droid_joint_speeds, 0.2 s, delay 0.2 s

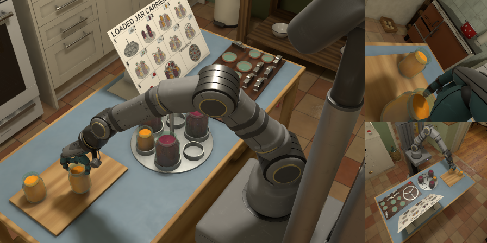R joints -42 31 -20 100 29 15 -20, 534 233 906, 0 0 -100, 92 39 0, 27, tips 12 12 104, 13 66 105, 5 37 57. Torso joints 536. Base. Camera -144 688 1816, 42 -59 -69, -81 -58 0

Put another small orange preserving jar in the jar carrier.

[0.44, -0.49, 0.15, 0.14, 0.07, 0.36, -0.63, 0.85, 0.000, 0.000, 0.000, 0.000, 0.000, 0.000, 0.000, 0.000, -0.008, 0.000, 0.000, 0.000, 0.00]
